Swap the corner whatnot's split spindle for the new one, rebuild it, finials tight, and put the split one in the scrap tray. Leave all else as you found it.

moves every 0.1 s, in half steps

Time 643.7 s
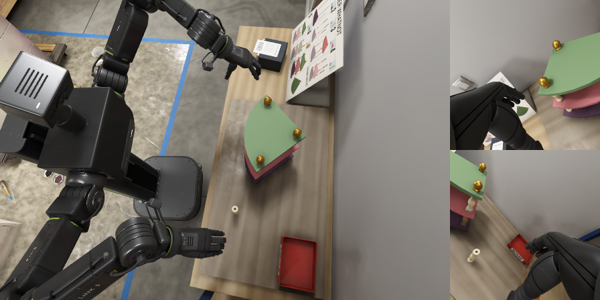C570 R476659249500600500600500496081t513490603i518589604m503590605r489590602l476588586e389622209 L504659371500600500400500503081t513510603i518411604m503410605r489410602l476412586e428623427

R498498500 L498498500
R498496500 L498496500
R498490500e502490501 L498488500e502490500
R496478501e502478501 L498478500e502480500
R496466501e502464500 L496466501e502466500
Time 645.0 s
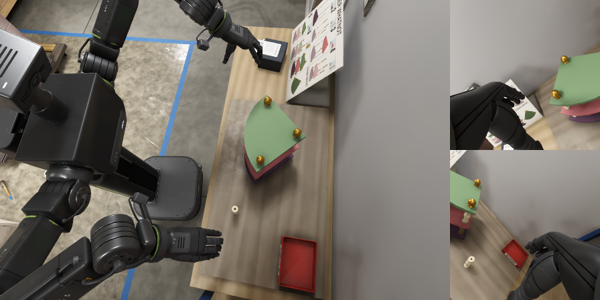C570 R476639249500600500600500496081t513490603i518589604m503590605r489590602l476588586e389604209 L504639371500600500400500503081t513510603i518411604m503410605r489410602l476412586e428604427

R498442500e502442501 L498440500e501442498
R498444500e502444500 L498444500e502444500
R498442500e502442500 L496444501e502444500
R496440501e502442500 L496442501e502444500
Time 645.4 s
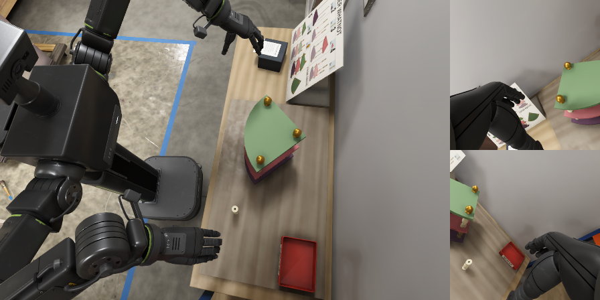C570 R476630249500600500600500496081t513490603i518589604m503590605r489590602l476588586e389594209 L504630371500600500400500503081t513510603i518411604m503410605r489410602l476412586e428595427

R496438501e500440502 L496440501e501442498
R496442501e502442501 L498442500e501444498
R498444500e502442501 L498442500e501444498
R498444500e502444501 L498444500e502446500
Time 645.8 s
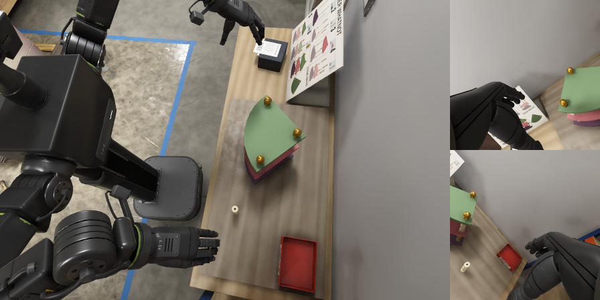C570 R476621249500600500600500496081t513490603i518589604m503590605r489590602l476588586e388585209 L504621371500600500400500503081t513510603i518411604m503410605r489410602l476412586e428586427

R498444500e502444501 L498444500e502446500
R496446501e502444500 L496446501e502446500
R496444501e502442500 L496444501e502444500
R496442501e502442500 L496442501e502442500
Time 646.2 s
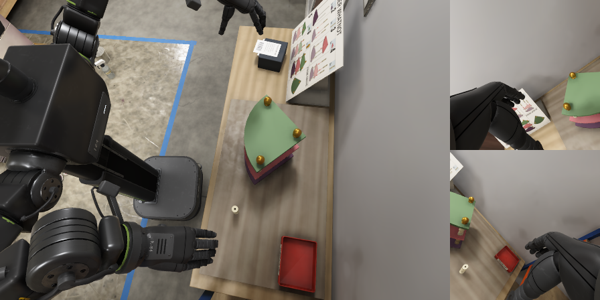C570 R476612249500600500600500496081t513490603i518589604m503590605r489590602l476588586e388576209 L504612371500600500400500503081t513510603i518411604m503410605r489410602l476412586e428577427

R498440500e502440501 L498440500e501442498
R498442500e502442501 L498442500e501444498
R499450502e502446500 L498450500e502446500
R497460503e503452497 L496460501e502452501
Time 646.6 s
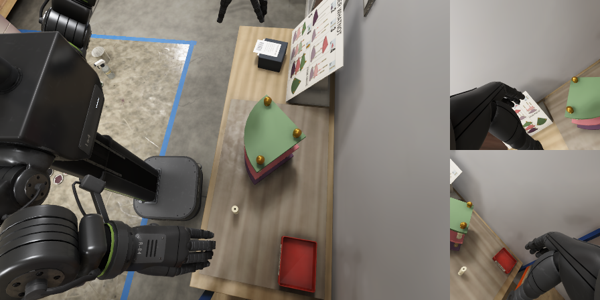C570 R476604249500600500600500496081t513490603i518589604m503590605r489590602l476588586e388567209 L504604371500600500400500503081t513510603i518411604m503410605r489410602l476412586e428568427

R496474501e503466497 L496474501e502466501
R496486501
hold
hold
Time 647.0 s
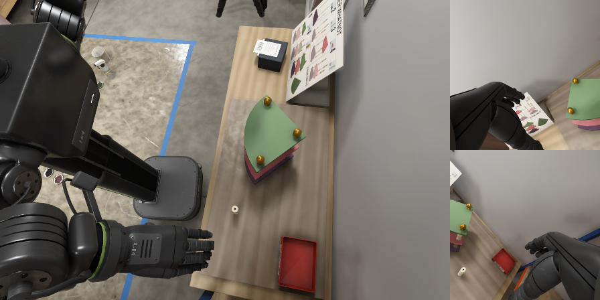C570 R476600249500600500600500496081t513490603i518589604m503590605r489590602l476588586e389563209 L504600371500600500400500503081t513510603i518411604m503410605r489410602l476412586e428563427

hold
B502502499
B509508493
B521519485
B532529476
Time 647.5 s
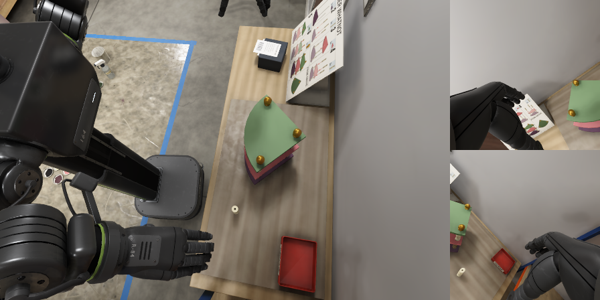C570 R476600248500600500600500495081t513490603i518589604m503590605r489590602l476588586e390563212 L505599370500600500400500505081t513510603i518411604m503410605r489410602l476412586e434563429

B540535471
B543537469
L508502506 B542536471
B534530475
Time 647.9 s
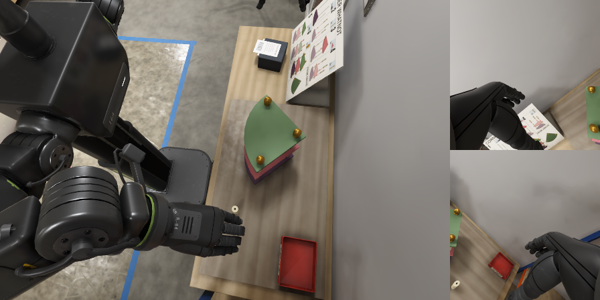C570 R490600256499600500599501486081t513490603i518589604m503590605r489590602l476588586e398563224 L531601375499600500401499514081t513510603i518411604m503410605r489410602l476412586e460564437

B524521482
hold
hold
hold
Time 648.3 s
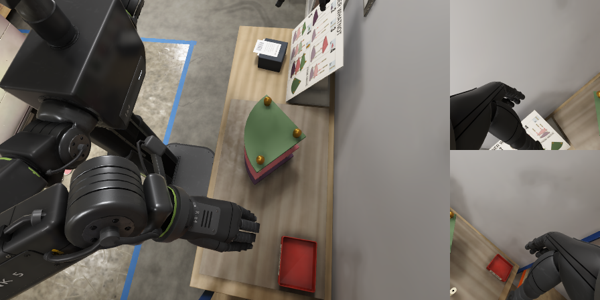C570 R493600257500600500599500483081t513490603i518589604m503590605r489590602l476588586e400564228 L538600374500600500401500517081t513510603i518411604m503410605r489410602l476412586e469563440

hold
hold
hold
hold
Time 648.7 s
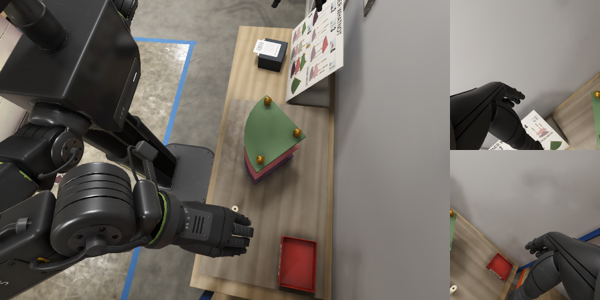C570 R492600256500600500599501483081t513490603i518589604m503590605r489590602l476588586e401563228 L537600373500600500401500517081t513510603i518411604m503410605r489410602l476412586e470563439

hold
hold
hold
hold
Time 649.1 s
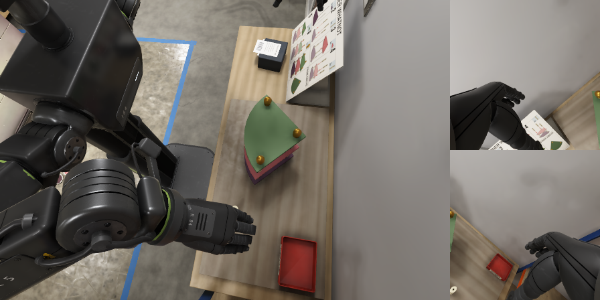C570 R492600256500600500599500483081t513490603i518589604m503590605r489590602l476588586e401563228 L537600373500600500401500517081t513510603i518411604m503410605r489410602l476412586e469563440

hold
hold
hold
E502507
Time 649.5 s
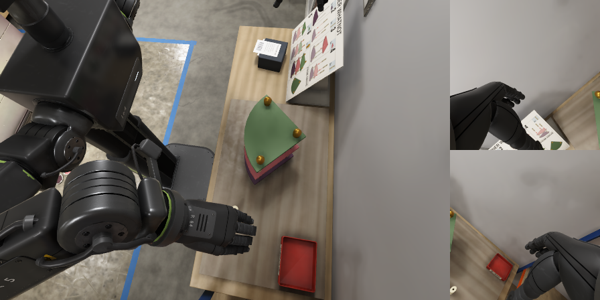C570 R493600256500600500599501483081t513490603i518589604m503590605r489590602l476588586e401563228 L537600373500600500401500517081t513510603i518411604m503410605r489410602l476412586e470563439

E508529
E515557
E520577
E520576
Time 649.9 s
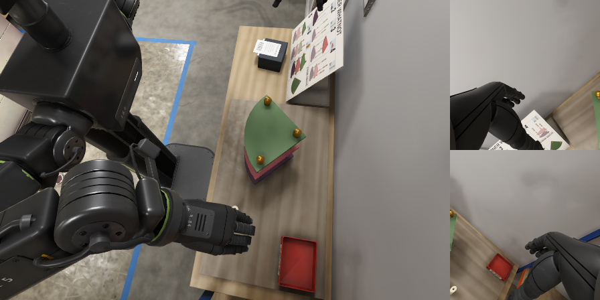C570 R492600256500600500599500483081t513490603i518589604m503590605r489590602l476588586e401563228 L537600373500600500401500517081t513510603i518411604m503410605r489410602l476412586e470563439

E514554
hold
hold
hold
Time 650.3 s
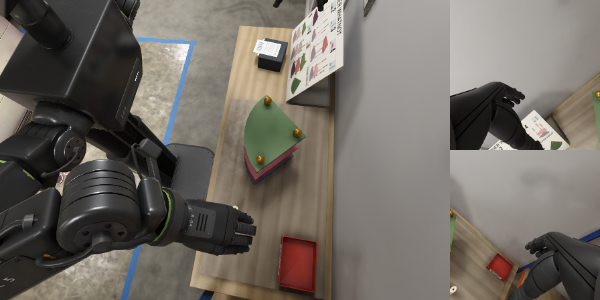C570 R493600256500600500599500483081t513490603i518589604m503590605r489590602l476588586e401563228 L537600373500600500401500517081t513510603i518411604m503410605r489410602l476412586e470563439

hold
hold
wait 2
Lr500501500
Li501500500m501500500r500517501l501507503
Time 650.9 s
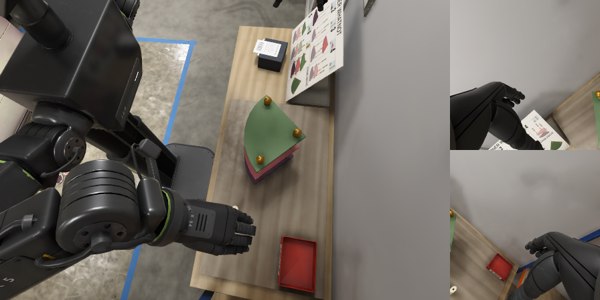C570 R493600256500600500599500483081t513490603i518589604m503590605r489590602l476588586e401563228 L537600373500600500401500517081t513510603i518411604m503410605r489410602l476412586e470563439

Li502500500r501544490l503531505
Lm502500500r502554465l506551489
Lr502539456l505547465
Ll504525460
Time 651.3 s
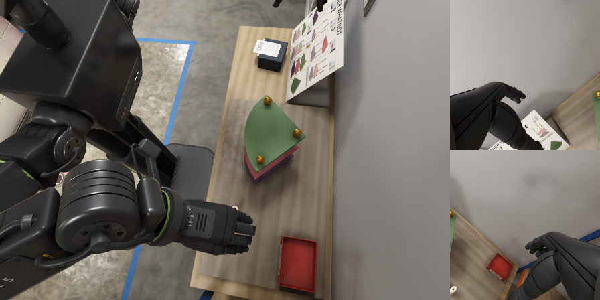C570 R493600256500600500599500483081t513490603i518589604m503590605r489590602l476588586e401563228 L537600373500600500401500517081t513510603i520411604m505410605r491465573l481462577e470563439

Ll501506475
Ll500500493
Lr500499496l500499497
Rr500499500 Lr500500498l500500498
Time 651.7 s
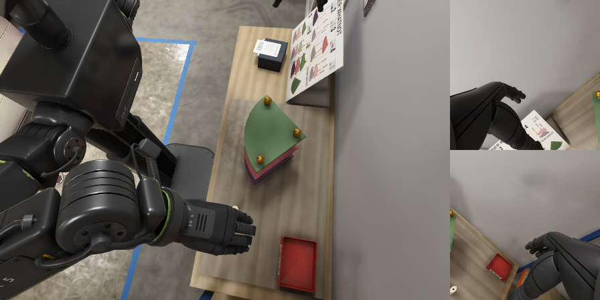C570 R493600256500600500599500483081t513490603i518589604m503590605r489590602l476588586e401563228 L537600373500600500401500517081t513511603i520411604m505410605r492467557l482467551e470563439

Ri501500500m501500500r500483501l501493503
Ri502500500r501456489l503469505 Lr500500499l500500499
Rm502500500r502446464l506449489
Rr502462455l505453465
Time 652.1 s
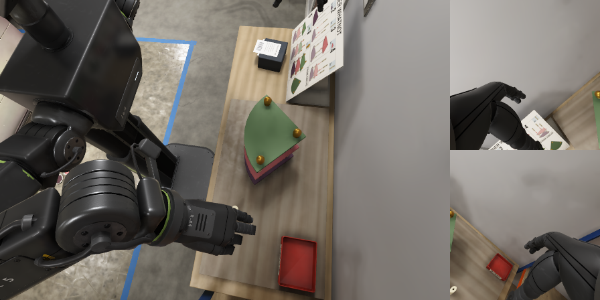C570 R493600256500600500599500483081t513490603i520589604m505590605r491539582l479546586e401563228 L537600373500600500401500517081t513511603i520411604m505410605r492467556l482467550e470563439

Rr501486464l503475460
Rl501495474
Rr500500496l500501491
Rr500500498
R495500497502502499500l500500498
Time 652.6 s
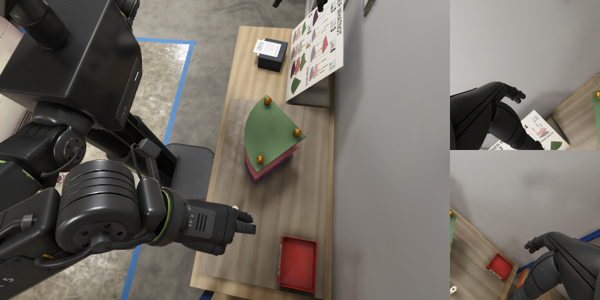C570 R493600256500600500599500483081t513489603i520589604m505590605r491534556l482533551e401563228 L537600373500600500401500517081t513511603i520411604m505410605r492467556l482467550e470563439

R494502485504506499500l500500499
R489508470508512498500e484520488
R484514450511520495500e474532482
R480524435517526493500e466548476
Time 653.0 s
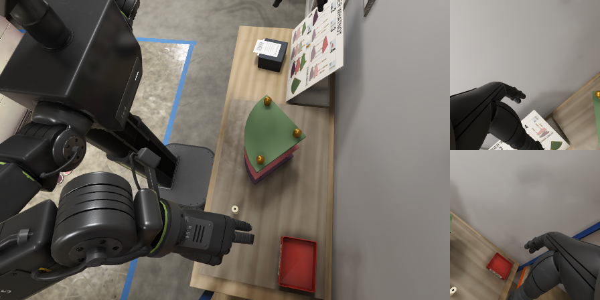C570 R492601253500600503598500479081t513489603i520589604m505590605r491534555l482533550e399566227 L537600374500600500401500517081t513511603i520411604m505410605r492467556l482467550e470563439

R477538425523530493500e463566471
R478554423527532494500e464582467
R482572430534534497500e469598465
R492590448537532498500e486612465
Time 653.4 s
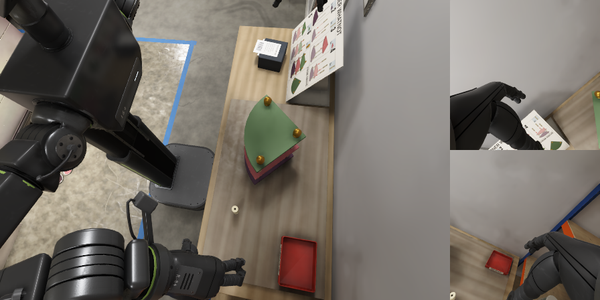C570 R489609241506598518592501461081t513489603i520589604m505590605r491534555l482533550e392579221 L537600373500600500401500517081t513511603i520411604m505410605r492467556l482467550e470563439

R506606476539528499500e505624467
R524618510540520501500e531630470
R543620548538510504500e556634478
R558616588535500507500e585628486 Le501498498
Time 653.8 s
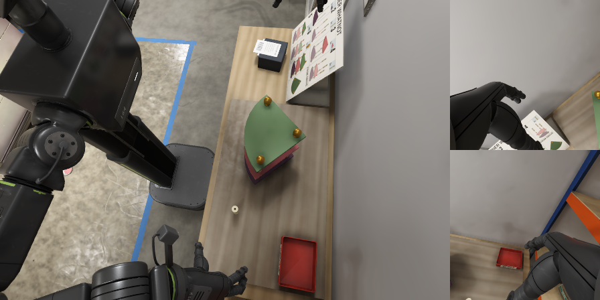C570 R492626239509592539587512451081t513489603i520589604m505590605r491534555l482533550e395598217 L537600373500600500401500517081t513511603i520411604m505410605r492467556l482467550e470563439

R571604626529492508500e615612497
R577588657519484509500e638588509
R578570682508476508500e655556521
R570554690495470505500e661524532
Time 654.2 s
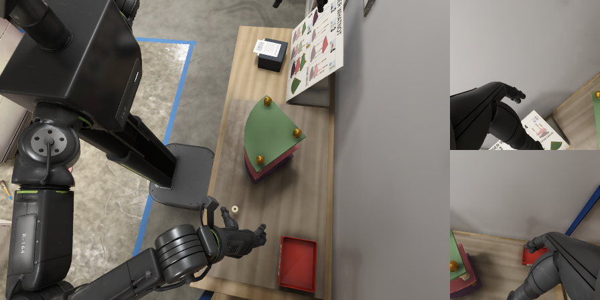C570 R504642261502586551589522459081t513489603i520589604m505590605r491534555l482533550e414615217 L537600373500600500401500517081t513511603i520411604m505410605r492467556l482467550e469563439

R557540688484468502500e662498546
R543530675473468499500e651470551
R529524654464470498500e644446561
R519520626459474495500e626430562
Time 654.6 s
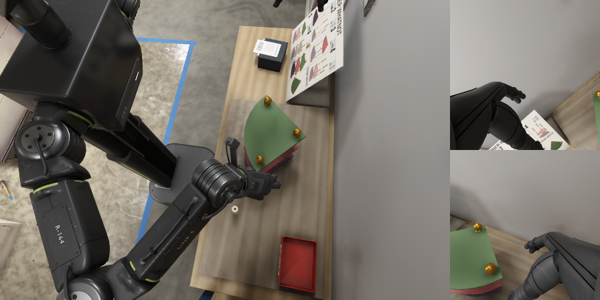C570 R512648290493591541594520473081t513489603i520589604m505590605r491534555l482533550e439612224 L537600374500600500401500517081t513511603i520411604m505410605r492467556l482467550e469563439

R514516596456478492500e603420562
R513512567455482488500e584418564
R511508545459486487500e564418557
R508506527463490487500e551428554
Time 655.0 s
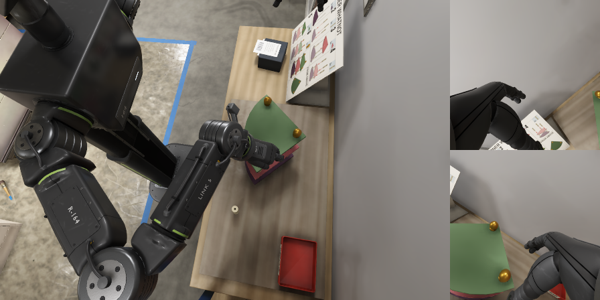C570 R514651302494598519597510480081t513489603i520589604m505590605r491534555l482533550e454599235 L537600374500600500401500517081t513511603i520411604m505410605r492467556l482467550e469563439

R508502512468492490500e535438544
R505500505475494492500e524454533
R502498499484496494500
hold
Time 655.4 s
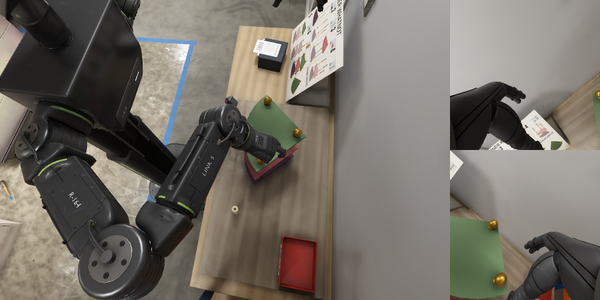C570 R516651303499600502599502483081t513489603i520589604m505590605r491534555l482533550e458591240 L537600374500600500401500517081t513511603i520411604m505410605r492467556l482467550e469563439

R498498499
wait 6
R496498499
hold
hold
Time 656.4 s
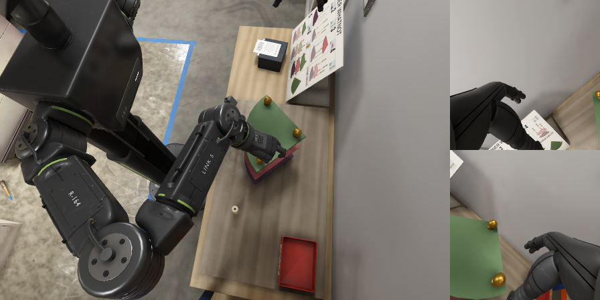C570 R516651303500600500599500484081t513489603i520589604m505590605r491534555l482533550e459590241 L537600374500600500401500517081t513511603i520411604m505410605r492467556l482467550e469563439

hold
R496526501t500503501i500494501m500497500e507492509 L492522494500522500500t500497501i500506501m500503500
R496552501t500509501i500488501m500491500e511500511 L488548487500546500500t500491501i500512501m500509500
R496566501500502500500t500512501i500486501m500488500e516510514 L481586476500582500500t500489501i500514501m500512500
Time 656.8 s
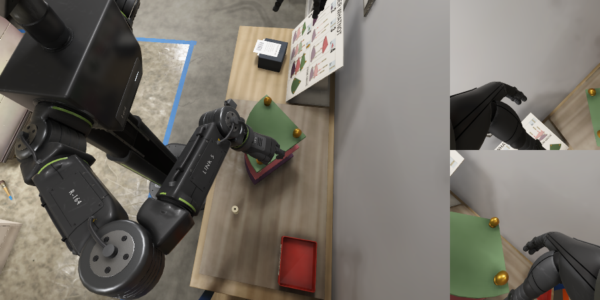C570 R516654303500600500599500483080t513492604i520583605m505586605r491534555l482533550e459590242 L536603373500600500403500526080t513508604i520417605m505414605r492467556l482467550e470565441

R496560501t500511500i500488500m500488500 L477612471500608500500t500489500i500512500m500512500
R498540501t500511500i500489500m500488500 L472632466500626500500t500489500i500511500m500512500
Rt500511500i500496500m500489500 L471640464498634501500t500488500i500504500m500511500
Rt500507500i500496500m500495500 L471642463498638499500t500493500i500504500m500505500
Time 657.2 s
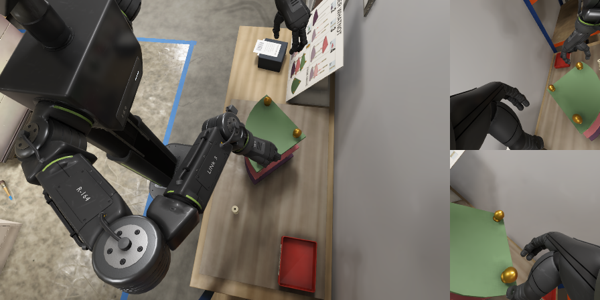C570 R516662304500600500598500483051t513507605i520569606m505571605r491534555l482533550e461592243 L533622368499600502437498578051t513494605i520431606m505429605r492467556l482467550e474579446

Rt500505500i500498500m500495500 L470644461496640499500t500495500i500502500m500504500e558600471
Rt500506500i500496500 L470644459496640499500t500494500i500505500m500503500e564596449
Rt501524495i499487498m500488497r500500498l500500498 L470642459496636501500t501476495i499513498m500512497r500500498l500500498e569590427
Rt500505500i500497500m500497500r501500500l501500500 L473628462496624501500t500495500i500503500m500503500r500499500l501500500
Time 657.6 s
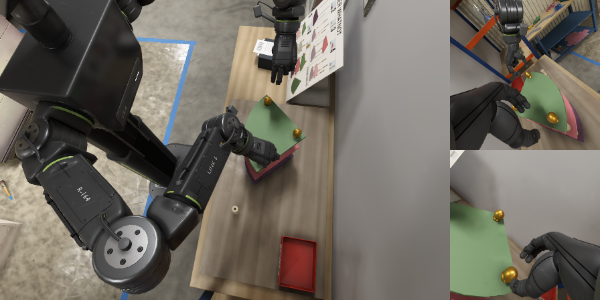C570 R516662303500600500598500483036t513517604i519564605m505565605r491534555l482533550e461593243 L529645362500600501508499600035t513483604i519436605m505435605r492467555l482467550e484594440

Rt500495500i501502500m500502500r500500501 L476610467498608501500t500505500i501497500m500498500
Ri501507501l500500501 L480582474498582499500i501493501l500500501
L483556484498558499500
L487530491499534498500
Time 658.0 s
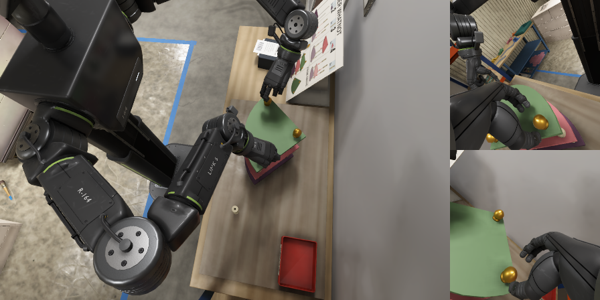C570 R516662303500600500598500483042t513512604i520566606m505567605r491534556l482533550e461593243 L526661357500600500559500581042t513488604i520434606m505433605r492466556l482467550e491605429

hold
hold
L498500501
L498500501500500500500
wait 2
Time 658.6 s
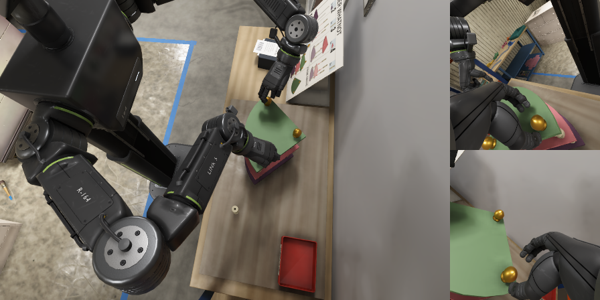C570 R516662303500600500598500483043t513512604i520567606m505567605r491534556l482533550e461593243 L525662357500600500562500578042t513488604i520434606m505433605r492466556l482467550e492606427

R498512501499500498500 L496512495
R498526501499498498500 L497524488
R500536500 L497534488e506514484
R500538500t500503500i500497499m500498500 L498536492t500497500i500503499m500502500e504514486
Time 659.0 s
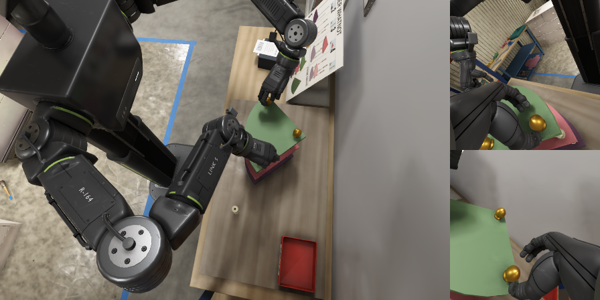C570 R516665303500600500599500483043t513512604i520567606m505567605r491534556l482533550e462595243 L525665356500600500562500578042t513488604i520434606m505433605r492466556l482467550e493607425

R499534498t500506500i500495499m500495500 L498534499t500494500i500505499m500504500e505514488
R498530501i500495500 L498528501i500505500m500504500e504516491
R496520501i500496500m500495500 L496520501i500504500m500504500e502510493
Rt500502500i500499500m500499500 Lt500499500i500500501m500501500
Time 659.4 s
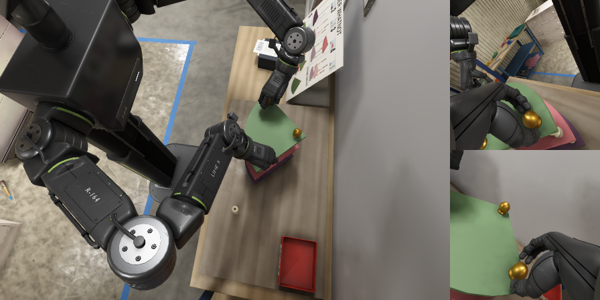C570 R516671303500600500599500483032t513517604i520562605m505562605r491534556l482533550e462598243 L525671355500600500562500578033t513483604i520439605m505437605r492466556l482467550e493609425

Rt500509498i499496499m500496499r500500498l501500498 L496502499500500500500t500492499i499503500m500504500r500500498l501500499
Rt500503500i500496500m500496500r500500499l501500500 Lt500497500i500504500m500504500r500501500l501500500
Rt500503500 Lt500497500i500506500m500504500
Rt500496501i500498501m500497501r500500501l500500501 Lt500498500i500505500m500504500r500500501l500500501
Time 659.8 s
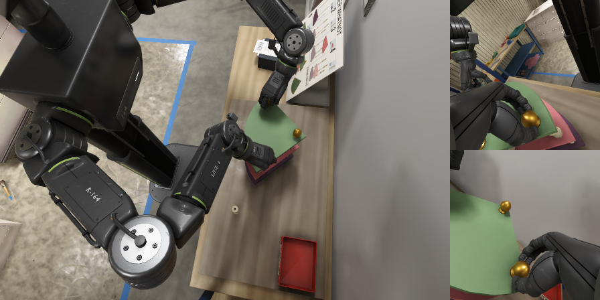C570 R516671303500600500599500484024t513521604i520558605m505558605r492534555l482533550e463598243 L525671355500600500562500578025t513479604i520442605m505441605r492467555l483467550e493609424

Ri500497500m500496500 L498500501i500505500m500504500
Ri500496500m500495500 Lt500497500i500500499m500504500
Ri500495500m500499500 Lt500502500m500504500
Rt500504500i500499500m500499500 Lt500495499i499505499m500502499r500500499l500500499
Rt501512498i499496499m500495498r500500498l500500498 Lt501488497i499509498m500505498r500500497l500500498
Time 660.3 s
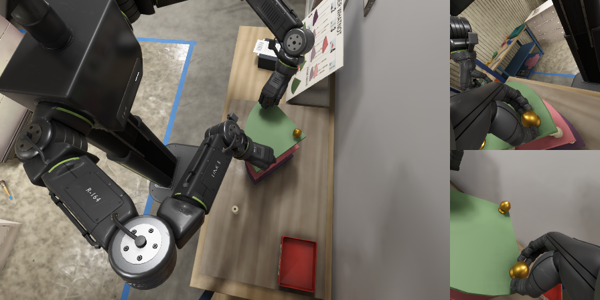C570 R516671303500600500599500483025t513518604i520555606m505556606r492534556l482533550e463598243 L525671355500600500562500578023t513479604i520443605m505444605r492466556l482467550e493609424

Rt501520495i499492497m500491496l501500498 Lt501485496i499510498m500506497l501500498
Rt501520494i499490497m499490496r500500497 Lt501487497l501500498
Rt501520494i499489497m499489496l501500498 Lr500500498l501500498
Rt501519494r500500498 Lr500500498
Rr500500498l500500498 Lr500500498l500500498
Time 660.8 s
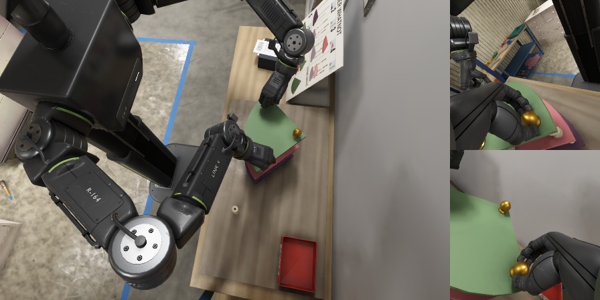C570 R516671303500600500599500483019t513523604i521554605m505554605r492533552l483533547e463598243 L525671355500600500562500578020t513477604i520444605m506445605r492466552l483467547e493609424

Rr500500498l500500498
Lr500500498l500500498
Rr500500498l500501498
hold
R498498501500492500500 L498498501500492500500r500499498l500499499
R498498501500480500500r500501498l500501498 L498498501500480500500
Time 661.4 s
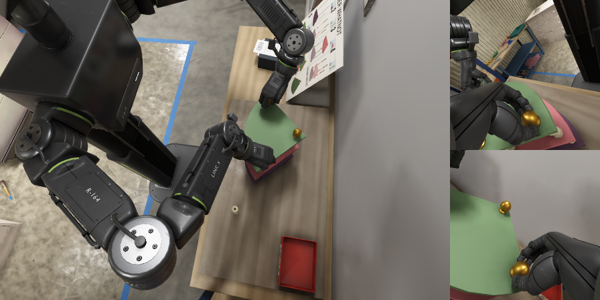C570 R516671303500600500599500485019t513523604i521554605m505554605r492533549l482534544e463598243 L525671355500600500561500579020t513477604i520444605m506445605r492466549l482467544e493609425

R498498501500466500500 L498498501500466500500
R498498501500458500500e482490482 L496498501500458500500
R498498501500450500500 L498498501500450500500m499505499r499499499l500499499
R498498499500446500500 L498498501498446501500t503487496m499506498
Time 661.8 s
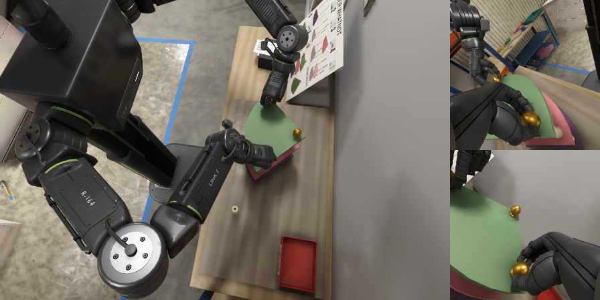C570 R516671303500600500600500508019t513523604i521554605m505554605r492534548l482535543e460597241 L525671355500600500541500591019t511477604i521445605m505445605r492465548l482466544e491609429

R498498499499442498500i498490496r500501499l500501500 L498498501498442501500m499505499e484484533
R498498499500438500500 L498498501498438501500r500499499
R498500501500434500500 L498498501500434500500
R498498499500430500500e490488493 L498498501500430500500t503487496i498510497
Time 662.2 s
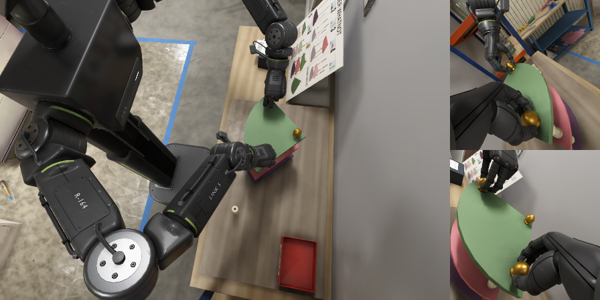C570 R516671303500600499593500537019t513523604i520554605m505554605r492535547l482535543e457594238 L525671355499600500512500599019t512477604i521445605m505445605r491464547l482465543e488605435

R500498500501440498500 L498498501500440500500
L498498499499460498500
R500498500501482498500 Lt503485496m500505498
R500498500500494500500
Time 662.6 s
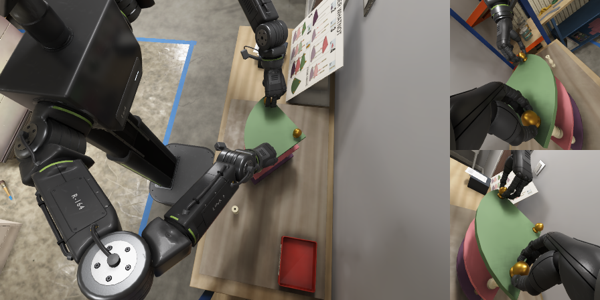C570 R516671303501600500580499560019t514522604i520554605m505554605r492535547l482535543e456593237 L525671355500600500486500599019t512477604i521445605m504446605r492464547l482465543e486601437

Lt503484495i498510497
hold
Rt499520493i498490497r499501500
R496500501500496500500t499519494m500491497 L498498501500496500500
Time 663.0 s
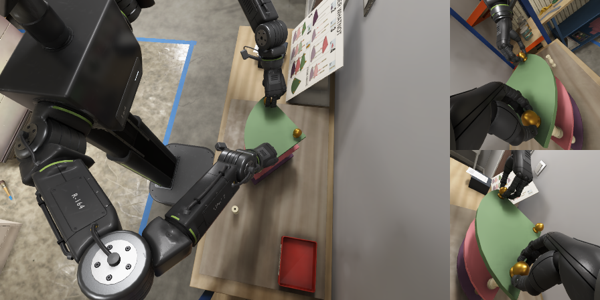C570 R516671303500600500580500561019t513522604i520553605m505554605r491536547l481535543e456593237 L525671355500600500485500599019t513477604i521445605m504446605r492464547l482465543e486601437

R496500501500472500500t499516495i498492498m501492497e503498503 L498500501500478500500e501480496
R498500501498444501500t499515495i499493498m501493497e501520498 L500500500500458500500t503486496m501504499
R500500500498422499500t499513496e499560490 L499498498500442500500t502488497i498509497m501503499
R500500500500404500500i499494498m500493497 L498500499501428502500e499474496
